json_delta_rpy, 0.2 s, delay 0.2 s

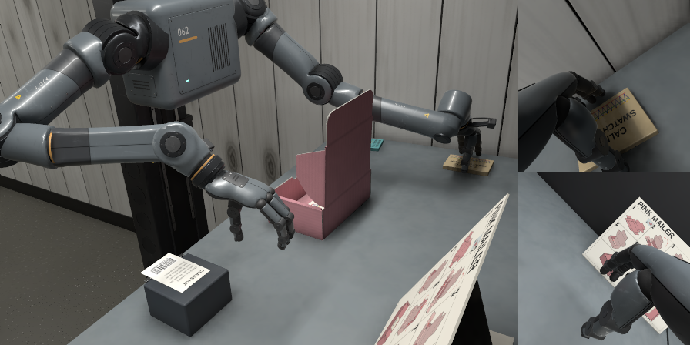R 483 -290 157, 15 5 -99, 94 30 15, 78, tips 17 -1 124, 28 94 125, 6 94 125, -17 94 121. L 647 474 23, 8 4 -100, 6 -100 -3, 96, tips 16 13 122, 29 -106 123, 6 -107 124, -18 -107 121. Base. Camera 945 -863 627, -56 71 -43, 80 59 -8

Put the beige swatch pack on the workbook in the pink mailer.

{"right": {"grip": 0.82}, "left": {"position": {"x": 0.1, "y": 0.0, "z": -4.8}}}
